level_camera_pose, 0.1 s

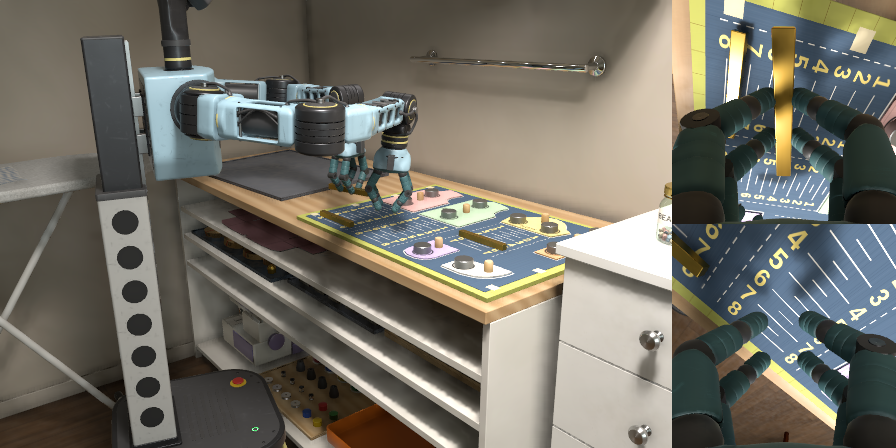R 104 422 1447, -11 99 2, 98 11 -17, 22, tips 18 -19 131, 19 19 131, -19 19 131, -19 -19 131. L 18 420 1605, 0 100 0, 67 0 74, 7, tips 19 11 130, 19 -12 130, -19 -12 131, -19 11 131. Base. Camera 506, -1 31 95, 100 4 0
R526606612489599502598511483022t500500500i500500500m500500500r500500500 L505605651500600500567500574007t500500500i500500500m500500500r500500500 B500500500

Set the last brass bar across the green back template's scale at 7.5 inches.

Ri500501500 L505605651500600500567500574000t500475485i500537473m500538471r500462472 B508476458
